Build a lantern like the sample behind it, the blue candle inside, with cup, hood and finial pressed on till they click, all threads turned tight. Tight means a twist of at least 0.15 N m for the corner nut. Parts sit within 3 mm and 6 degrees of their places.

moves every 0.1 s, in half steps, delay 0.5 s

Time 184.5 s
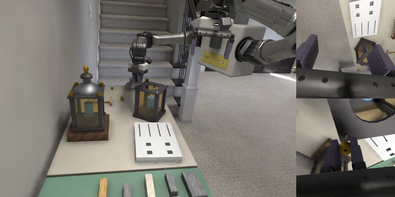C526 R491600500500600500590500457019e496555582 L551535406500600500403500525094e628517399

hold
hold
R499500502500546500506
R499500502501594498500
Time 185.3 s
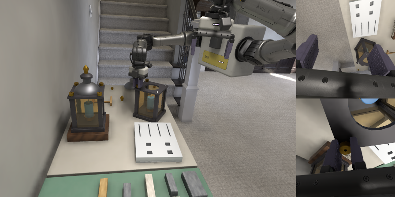C526 R491604500500600500584500445019e497557582 L551535406500600500403500525094e628517399

R499500502500614500500
R499500502500614500500
R499500502500612500500e501506503
R501500503500614500500
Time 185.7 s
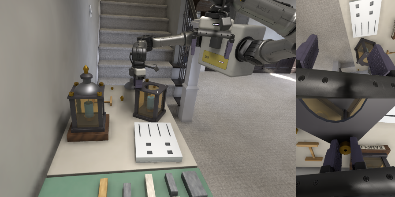C526 R491604500500600500515500401020e497559582 L551535406500600500403500525094e628517399

R501500503500614500500
R502500501500614500500
R502500501500614500500
R502500501500614500500e503512499
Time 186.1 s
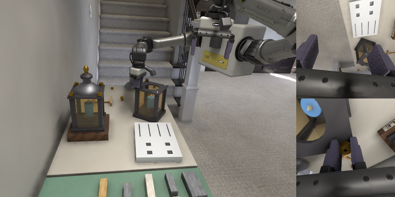C526 R491604501500600500436500423020e497561582 L551535406500600500403500525094e628517399

R500500500500614500500
R500500500500614500500
R500500500500614500500e503512497
R500500500500614500500
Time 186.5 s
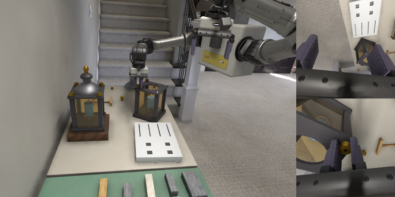C526 R492604501500600500400500497020e498565582 L551535406500600500403500525094e628517399

R500500500500614500500
R500500500500612500500
R500500500500614500500e504514495
R500500500500614500500
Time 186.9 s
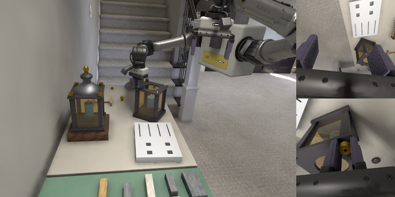C526 R492604501500600500432500573020e499567582 L551535406500600500403500525094e628517399

R498500499500614500500e500500500
R498500499500614500500e497492501
R498500499500614500500
R498500499500606500510
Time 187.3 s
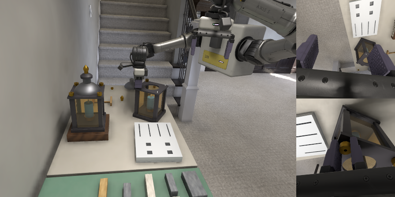C526 R492604500500600500509500600020e500571581 L551535406500600500403500525094e628517399

R499500502500566500508
R499498502500516500500
R499498502500456500500
R499500502500408500500e492478503
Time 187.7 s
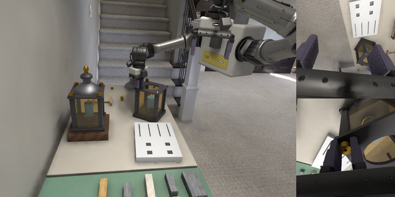C526 R492604500500600500581500559020e500572580 L551535406500600500403500525094e628517399

R500500500500386500500
R500500500500382500500
R500500500501382498500
R500500500501382498500
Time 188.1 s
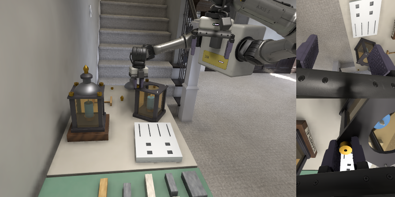C526 R492604500500600500589500546028e501573580 L551535406500600500403500525094e628517399

R500500500500382500500e494478504
R500500500500382500500
R500500500500382500500
R500500500498382499500
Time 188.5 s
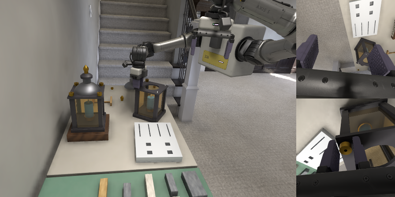C526 R492604500500600500523500597028e499569581 L551535406500600500403500525094e628517399

R500500500500382500500
R500500500500384500500e496480500
R500498500500384500500
R500498500500382500500
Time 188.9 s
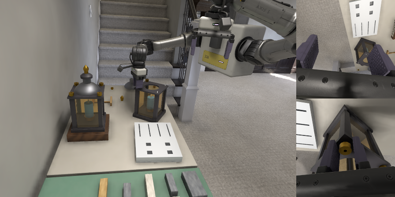C526 R491604500500600500440500580028e498565581 L551535406500600500403500525094e628517399

R500500500500382500500
R500500500500384500500
R500500500500384500500
R500500500500382500500e497484501
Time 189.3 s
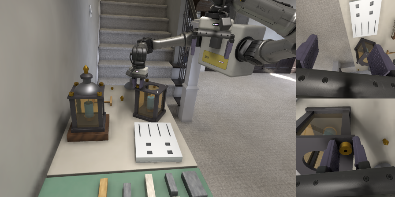C526 R491604500500600500400500506028e497562582 L551535406500600500403500525094e628517399

R500500500500382500500
R500500500500382500500
R500500500500382500500
R500500500500382500500
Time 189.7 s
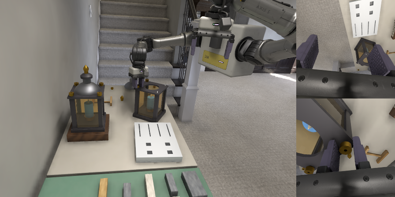C526 R492604500500600500432500427028e497560582 L551535406500600500403500525094e628517399

R500500500500384500500e498486499
R500500500500384500488
R500500500500382500500
R500500500501390498500
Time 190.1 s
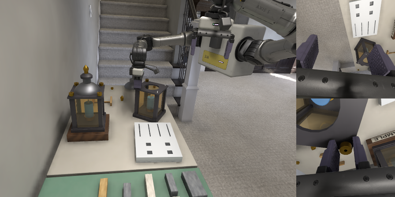C526 R492604500500600500513500401028e497558582 L551535406500600500403500525094e628517399

R500500500500430500500
hold
hold
hold
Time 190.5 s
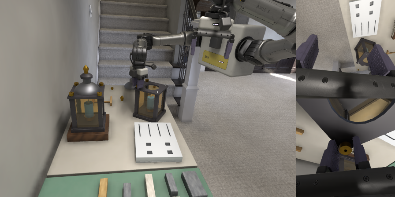C526 R492604500500600500584500446025e496556582 L551535406500600500403500525094e628517399

hold
hold
R500500500500548500500
R500500500500596500500e500502500
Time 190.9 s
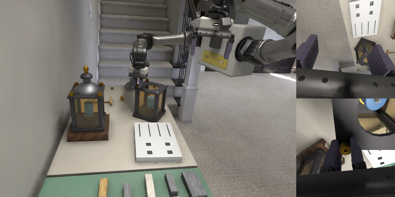C526 R492604500500600500597500474020e496555582 L551535406500600500403500525094e628517399

R500500500500616500500
R500500500500618500500
R500500500500618500500
R500500500500618500500e501506498
R500500500500618500500
R500500500500618500500
